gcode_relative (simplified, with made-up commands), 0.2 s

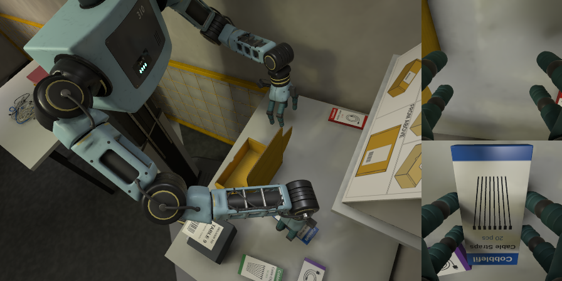R 537 -227 58, 0 0 -100, 47 88 0, 52, tips 18 -34 131, 19 35 131, -19 35 131, -19 -34 131. L 451 126 125, 12 -19 -97, 34 93 -14, 80, tips 19 48 131, 19 -48 131, -19 -47 131, -19 47 131. Base. Camera 515 -429 854, -34 46 -82, 93 29 -22

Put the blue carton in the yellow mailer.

T1 G91 G1 X-22.0 Y-16.2 Z32.6 A0.0 B0.0 C0.0 S37.8
T2 G91 G1 X0.0 Y0.0 Z0.0 A0.0 B0.0 C0.0 S80.1
